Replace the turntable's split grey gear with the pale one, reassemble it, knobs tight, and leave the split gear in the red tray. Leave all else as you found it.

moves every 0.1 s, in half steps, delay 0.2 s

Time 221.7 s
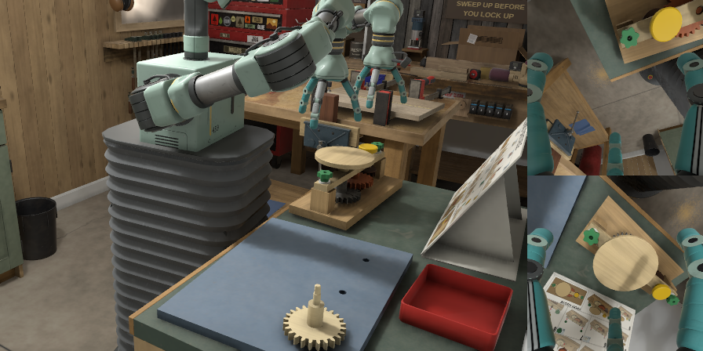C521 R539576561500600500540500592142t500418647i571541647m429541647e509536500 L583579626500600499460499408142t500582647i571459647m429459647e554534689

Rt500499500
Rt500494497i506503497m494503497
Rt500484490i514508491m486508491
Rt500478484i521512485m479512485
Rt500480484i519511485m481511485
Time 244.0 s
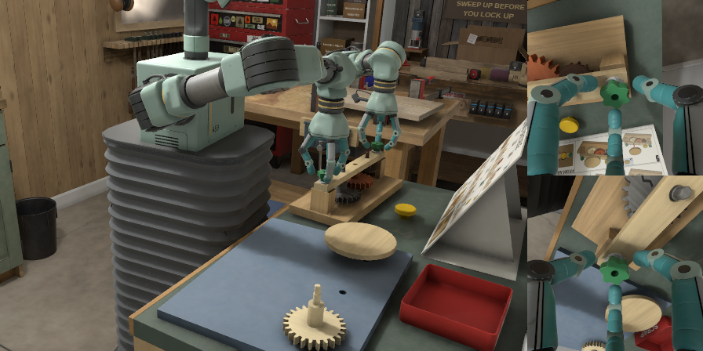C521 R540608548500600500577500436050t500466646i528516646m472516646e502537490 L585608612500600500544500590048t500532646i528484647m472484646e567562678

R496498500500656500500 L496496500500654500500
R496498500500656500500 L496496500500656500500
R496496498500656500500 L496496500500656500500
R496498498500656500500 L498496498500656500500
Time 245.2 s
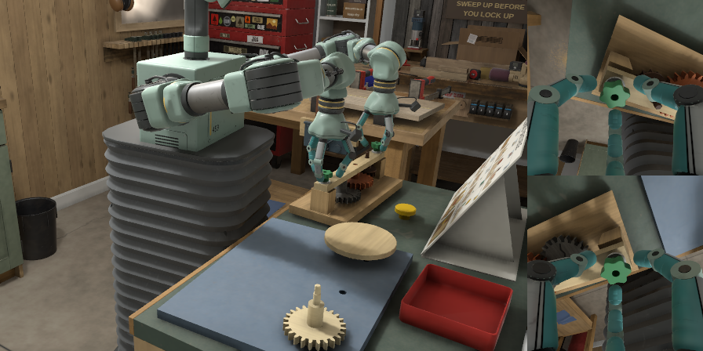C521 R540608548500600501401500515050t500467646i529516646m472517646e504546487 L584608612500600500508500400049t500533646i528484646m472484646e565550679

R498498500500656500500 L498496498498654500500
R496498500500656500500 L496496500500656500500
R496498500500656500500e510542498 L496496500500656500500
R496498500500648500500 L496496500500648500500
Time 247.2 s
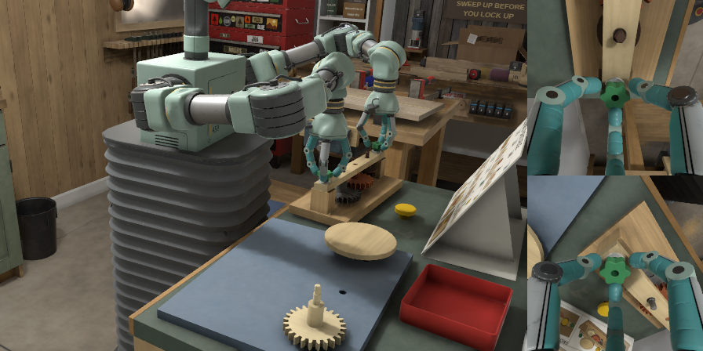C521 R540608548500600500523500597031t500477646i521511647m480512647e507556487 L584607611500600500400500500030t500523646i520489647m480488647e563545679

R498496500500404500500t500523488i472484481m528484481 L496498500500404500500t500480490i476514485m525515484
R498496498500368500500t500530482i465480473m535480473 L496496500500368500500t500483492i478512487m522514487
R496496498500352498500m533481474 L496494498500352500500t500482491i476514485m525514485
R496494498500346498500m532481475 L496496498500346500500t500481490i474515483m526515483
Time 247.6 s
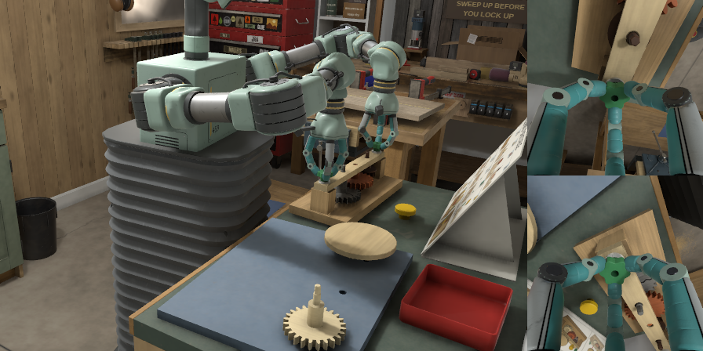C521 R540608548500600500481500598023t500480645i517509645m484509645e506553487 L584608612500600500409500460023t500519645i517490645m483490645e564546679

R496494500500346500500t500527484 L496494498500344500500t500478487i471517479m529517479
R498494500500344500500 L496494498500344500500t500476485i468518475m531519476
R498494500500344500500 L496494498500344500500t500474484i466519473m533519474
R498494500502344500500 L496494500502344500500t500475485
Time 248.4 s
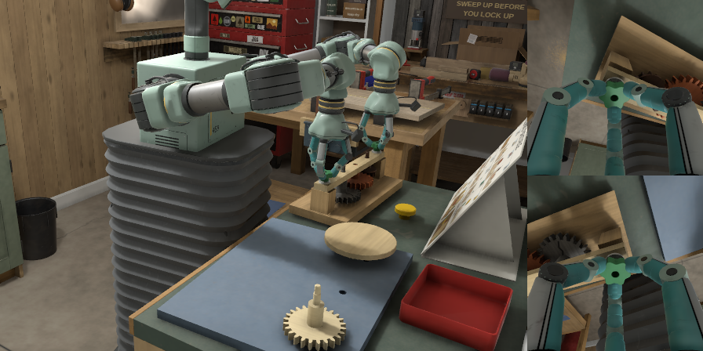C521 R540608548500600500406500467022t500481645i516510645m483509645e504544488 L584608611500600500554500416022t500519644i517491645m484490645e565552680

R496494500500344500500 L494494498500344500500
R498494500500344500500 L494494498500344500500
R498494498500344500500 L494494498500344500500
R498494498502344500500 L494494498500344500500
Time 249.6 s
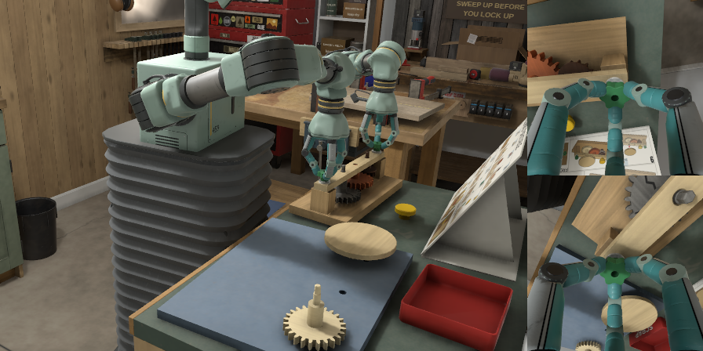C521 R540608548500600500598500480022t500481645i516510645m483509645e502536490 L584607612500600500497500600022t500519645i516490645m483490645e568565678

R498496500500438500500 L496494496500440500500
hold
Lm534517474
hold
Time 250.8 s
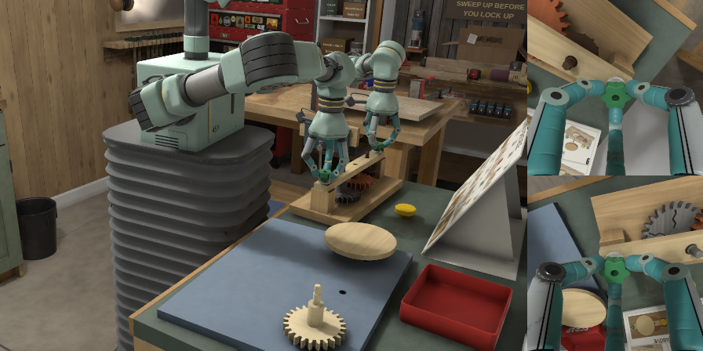C521 R540607548500600500598500522029t500477645i519511645m481511645e502534491 L584607612500600500456500590029t500522645i519489645m480489646e568567677

R496498498502642500500t500493501i507504501m493505501 L496496500500642498500t500508501m494496501
R496498498500652498500t500496501m496503501 L496496500500652500500
R496498498500654500500i503501501 L496498500500654500500i502499501
R496498500500656500500 L498498498500654500500m499500500
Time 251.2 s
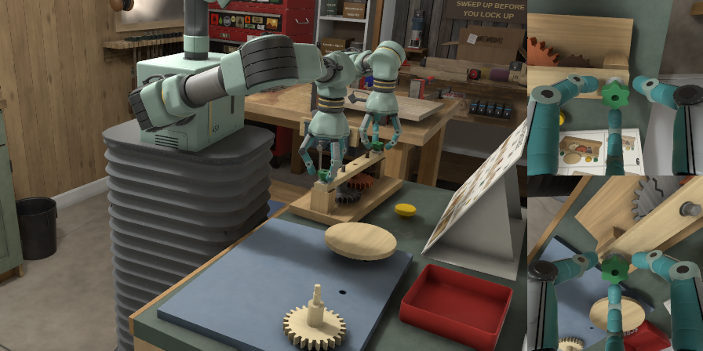C521 R540607548500600500589500454047t500468646i527516646m473516646e502536490 L584607612500600500525500597047t500532646i527484646m473484647e568563678

R498498500500656500500 L498496498500654500500
R498498500500656500500 L498496498500656500500
R498498498500656500500 L496496498500656500500
R496498498500656500500 L496496500500656500500
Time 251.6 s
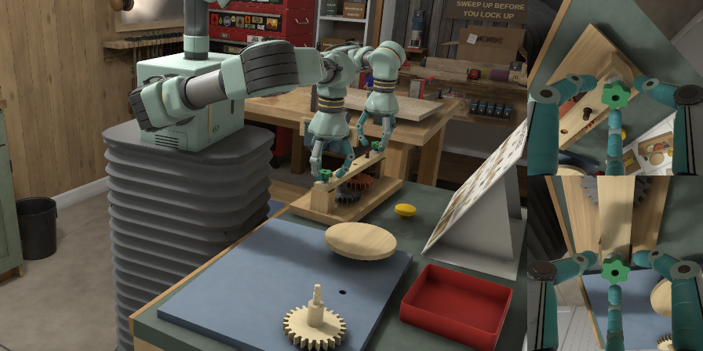C521 R540607548500600500523500403049t500467647i529516647m472516646e502538489 L584607612500600500590500544049t500532646i528484647m472484647e567558679

R496498500500656500500 L496496500500656500500
R496498500500656500500 L498498500500656500500
R498498500500656500500 L498498500500656500500
R498496498500656500500 L498498498500656500500
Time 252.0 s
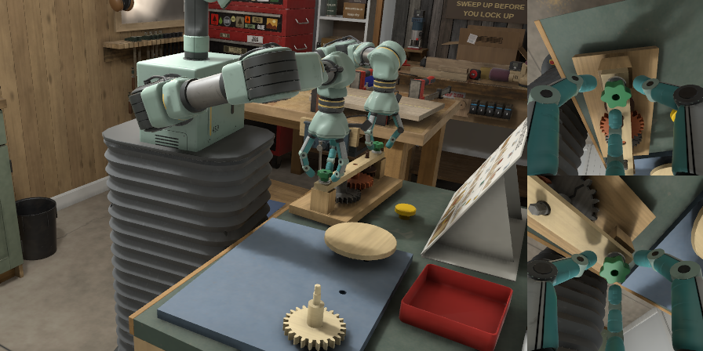C521 R540607548500600500440500420049t500467647i529516647m472516646e503541488 L584607612500600500592500460049t500532646i528484647m472484647e566554679

R498498498500656500500 L498496498498656500500
R496498498500656500500 L496496498498656500500
R496498500500656500500 L496496500498656500500
R496498500500656500500 L496496500500656498500
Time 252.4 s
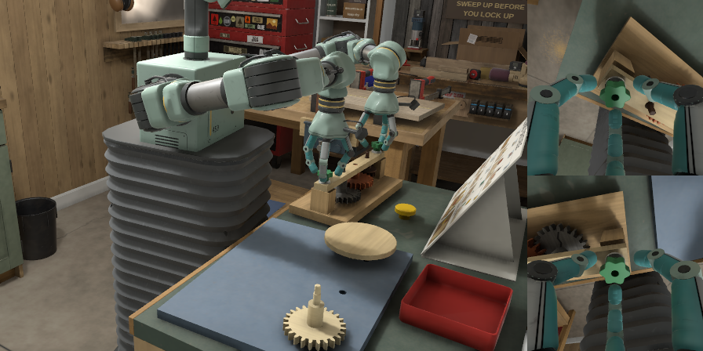C521 R540607548500600501400500494049t500467647i529516647m472516646e504544488 L584607612500600500529500404049t500532646i528484647m472484647e565551679

R496498500500656500500 L496496500500656498500
R498498500500656500500 L498498498500656498500
R496498500500656500500 L498498500500654500500
R498498500500654500500 L498498500500654500500
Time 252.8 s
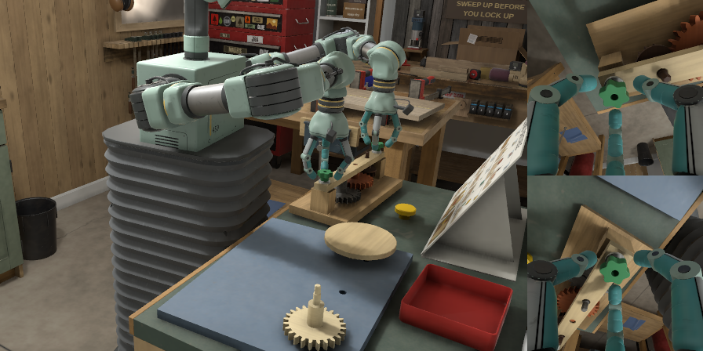C521 R540607548500600500431500572049t500467647i529516647m472516646e505548487 L584607612500600500446500416049t500532646i528484647m472484647e564548679

R498498500500654500500 L498496500500654500500
R498498500500630500500 L496496500500630500500
R496498498500584500500 L496496498500584500500
hold
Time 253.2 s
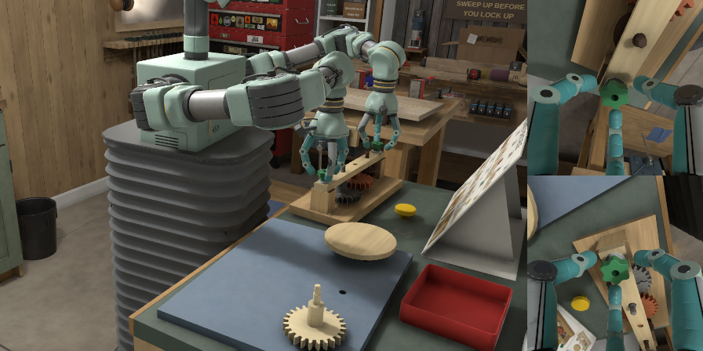C521 R540607548500600500507500600049t500467647i529516647m472516646e506553487 L584607612500600500401500484049t500532646i528484647m472484647e563545679

R496498498500514500500
L498498500500504500500
R498498500
hold
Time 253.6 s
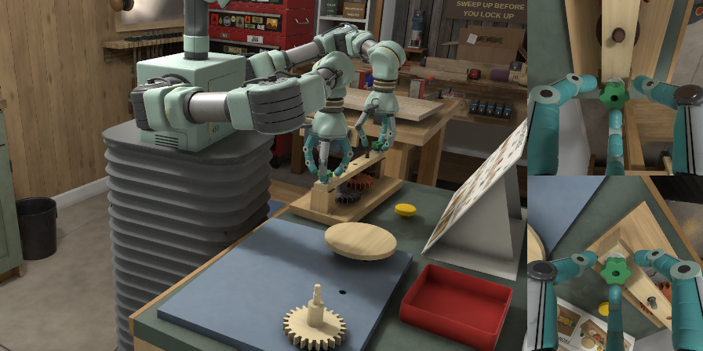C521 R540607548500600500525500597049t500467647i529516647m472516646e506554487 L584607612500600500400500502049t500532646i528484647m472484647e563545679

Rt500504500i496498500m503498500 Lt500497501i496502500m504502500
R496498500500498500500t500512500i489494500m510494500 L496496500500498500500t500489501i489506500m511506500
R496498500500496500500t500512500i489494500m510494500 L496496498500496500500t500488500i489506500
R496496500500494500500i490494500m510494500 L496496498500494500500t500493499i495503499m505503499
R498496500500486500500t500508497i489494495m510494496 L498496498500486500500t500491496i488507495m512507495
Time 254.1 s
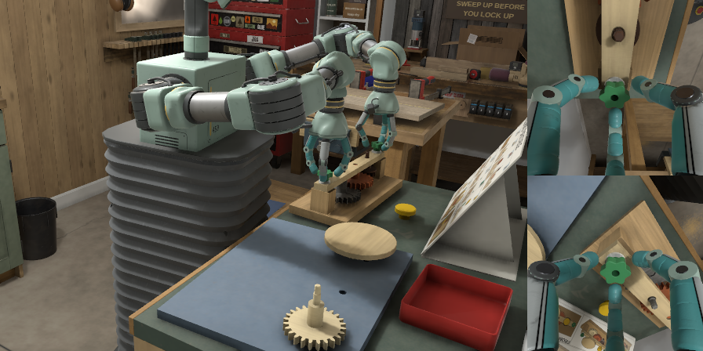C521 R540607548500600500524500597036t500475647i523513647m477513647e506554487 L584607612500600500400500502035t500526647i522487647m478487647e563545679

R498496498500448500500t500518491i477487486m522488487 L498498500500448500500t500482491i476514486m524514486
R498498498500404500500t500528483i467481474m533482475 L496496500500404500500t500472484i465520474m535520474
R498496498500368500500t500526485i469481477m531483477 L496496500500368500500t500471483i465520472m535520472
R496494498500352500500t500526484i468481475m532482476 L496494500502352500500
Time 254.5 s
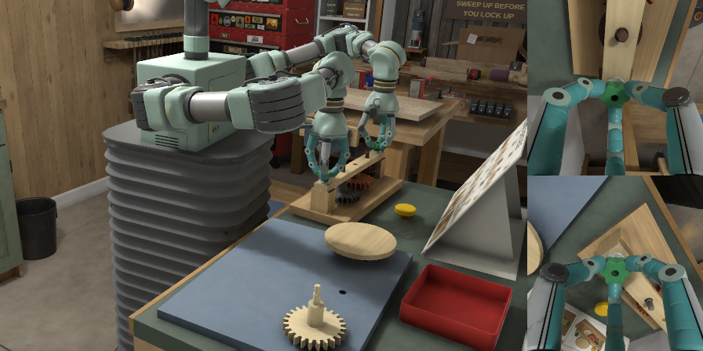C521 R540608548500600500509500600023t500480646i517510646m483510646e506552487 L584608612499600500401499486023t500519645i517491646m483490646e564545679

R496494500500346500500t500527484i467480473m533480474 L496494500502346500500i465519472m533521473
R496494500502344500500t500528483i466479472m534480473 L496494500500346500500
R496494500502344500500 L496494500500344498500
R496494500500344498500 L496494500500344500500
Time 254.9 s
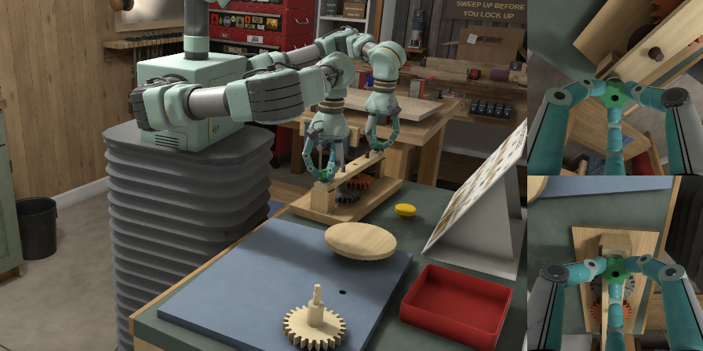C521 R540608548500600500434500575022t500481645i516510646m483510646e505548487 L584608612499600500441500419022t500519645i517491646m484490646e564548679

R496494500500344498500i467479472 L496494500500344500500
R496494500500344498500 L496496500500344500500
R496494500500344500500 L496494500500344500500
R496494498500344500500 L496494500500344500500
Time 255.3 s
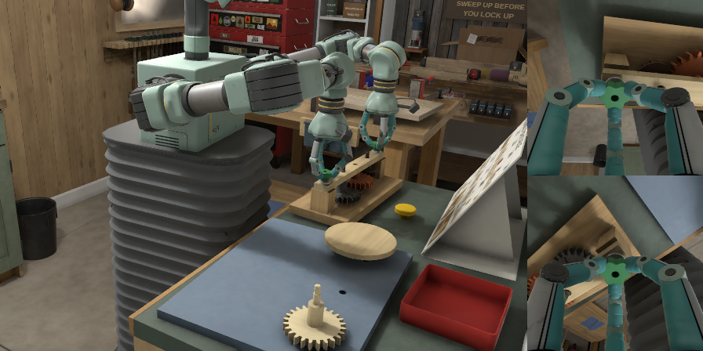C521 R540608548500600500401500488022t500481645i516510646m483510646e504544488 L584608612500600500534500406022t500519645i517491646m484490646e565551680

R496494498500342500500 L496494500500344500500
R496494498500342498500 L496494500500344500500
R496494498500344498500 L496494500500344500500
R496494498500344498500 L496494500500344502500
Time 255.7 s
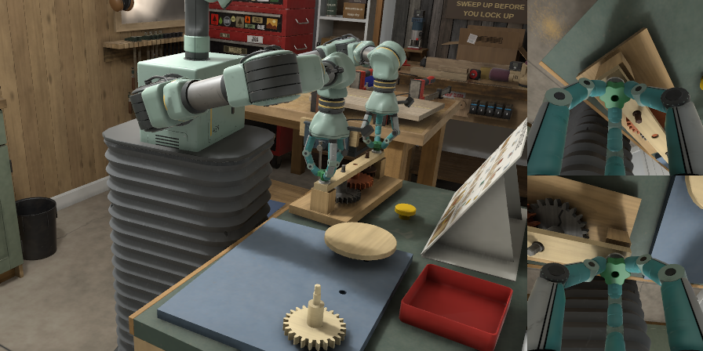C521 R540608548500600500445500416022t500481645i516510646m483510646e503540489 L584608612500600500594500465022t500519645i517491646m483490646e566555680

R496494498500344500500 L494494498500344502500
R496494498500344500500 L496494498500344500500
R496494498500344500500 L496496498500344500500
R496494498500344498500 L496494498500344500500
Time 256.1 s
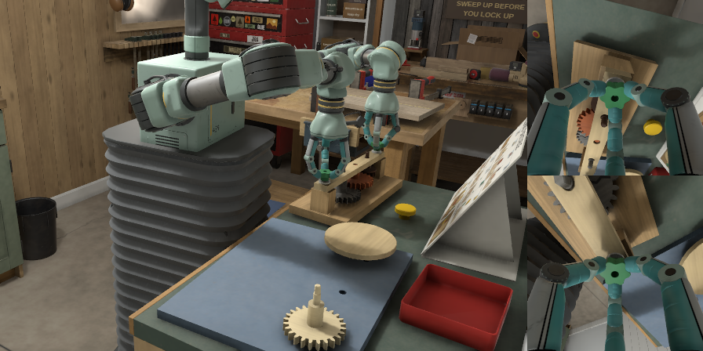C521 R540608548500600500518500402022t500481645i516510646m483510646e502538489 L584607612500600500592500539022t500519645i517491646m483490646e567559679

R496494498500342498500 L496494498500344500500
R496494498500342500500 L496496498500344500500
R496494498500344500500 L496494498500344500500
R498494498500352500500 L496494500500352500500
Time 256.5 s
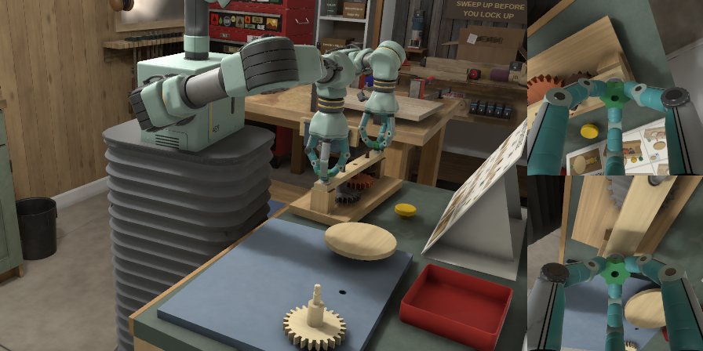C521 R540607548500600500587500450022t500481645i516510646m483510646e502536490 L584607612500600500530500595022t500519645i517491646m483490646e568564678

R498494498500392500500 L496496500500392500500
R498494498500438500500 L496496498500438500500m533522473
hold
hold
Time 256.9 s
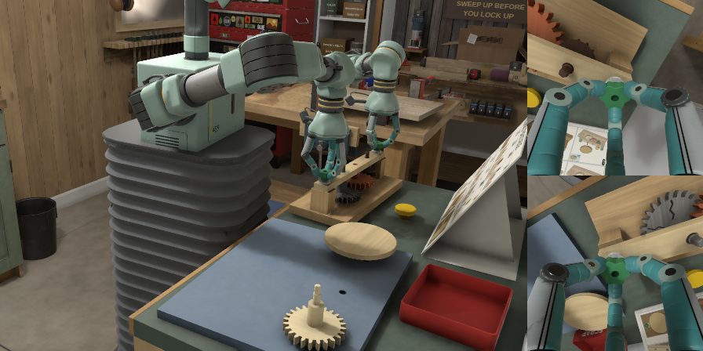C521 R540607548500600500598500522022t500481645i517510646m483510646e501534491 L584607612500600500458500591022t500519645i517491646m483490646e568567677

Ri467479472m533479472
hold
Rt500515493i481488489m519488489 L496496500500502500500t500485493i481511489m519512489
R496494498500504498500t500501500i499500500m501500500 L496496500500504500500t500499500i499500500m501500500
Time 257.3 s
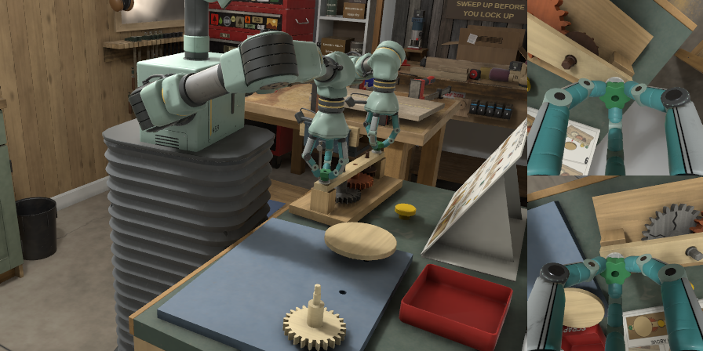C521 R540607548500600500596500528022t500481645i517510646m483510645e501534491 L584607612500600500452500588022t500519645i516490646m483491646e568568677

Rt500499500i501501500m499501500 L496496500500504500500t500501500i501499500m499499500
R496496498500506500500t500498500i502501500m498502500 L496496500500506500500t500503500i502499500m498499500
R498498500500530500500t500497499i502501499m498501499 L496496500500530500500t500503499i503499499m498499499
R498498500500576500500t500492500i507504500m493504500 L496496500500576500500t500508500i507496500m494497500
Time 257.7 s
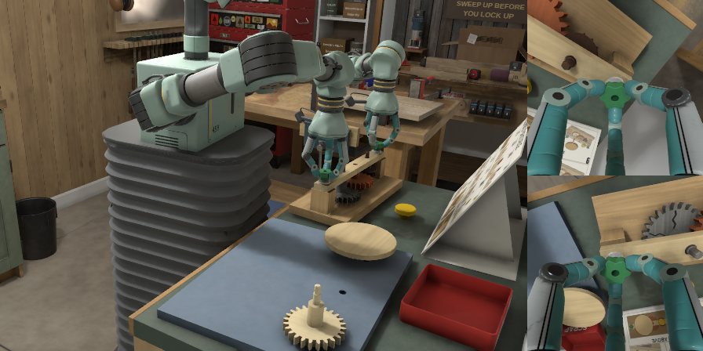C521 R540607548500600500596500526028t500479646i519511647m481511646e501534491 L584607612500600500454500589027t500521646i518489646m480489647e568567677

R498498500500616500500t500489500i509505499m491505500 L496496500500616500500t500510501i509495500m490494500
R496498500500642500500t500492501i507504500m492504501 L496498498500642500500m492495501
R496498500500652500500 L496498498500652500500m496497500
R496498500500654500500 L498498498500654500500t500502500
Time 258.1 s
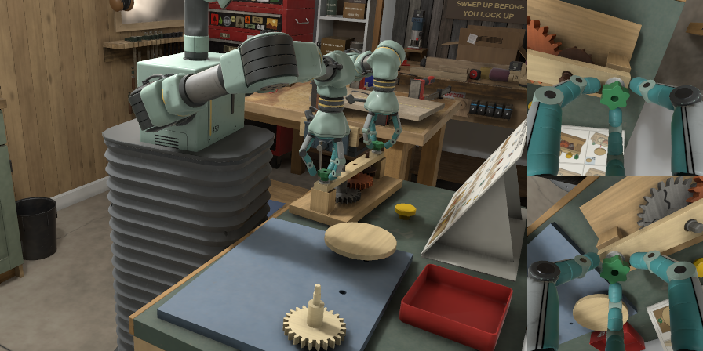C521 R540607548500600500597500475046t500468646i527515646m474516646e502535490 L584607612500600500504500600046t500531646i526484646m472484647e568564678

R496498498500656500500 L498496500500654500500
R498498498500656500500 L498496500500656500500
R498498500500656500500 L496496500500656500500
R496498500500656500500 L496496498500656500500i501500500
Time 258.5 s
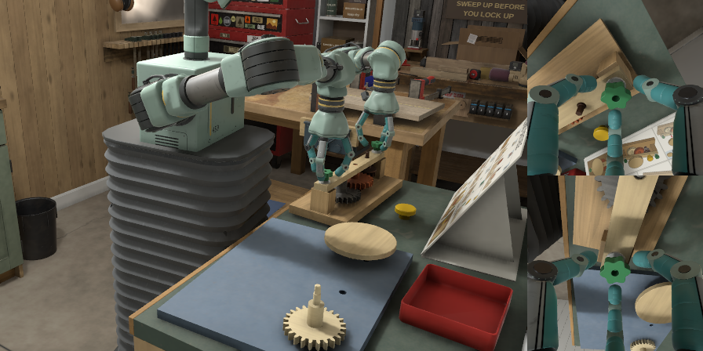C521 R540607548500600500544500410049t500468647i528516646m472516647e502537490 L584607612500600500578500562049t500533646i528483646m472483646e567559679

R496498500500656498500 L496496498500656500500
R496498498500656498500 L498496498498656500500
R496498498500656500500 L498498498500656500500
R498498498500656500500 L498496500500656498500
